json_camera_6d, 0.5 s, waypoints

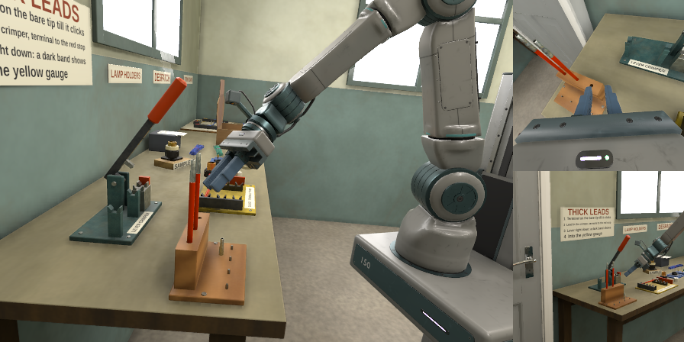R -79 23 599, -61 73 -31, -54 -10 83, 22. Base. Camera 312, 10 -96 -26
{"arm": {"position": [-0.079, 0.023, 0.599], "rotation": [-0.577, -0.679, -0.455, -0.544, -0.097, 0.834], "gripper": 0.022}, "base": [0.000, 0.000, 0.000]}

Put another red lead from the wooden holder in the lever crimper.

{"arm": {"position": [-0.082, 0.050, 0.537], "rotation": [-0.249, -0.677, -0.692, -0.829, -0.221, 0.514], "gripper": 0.022}, "base": [0.000, 0.000, 0.000]}
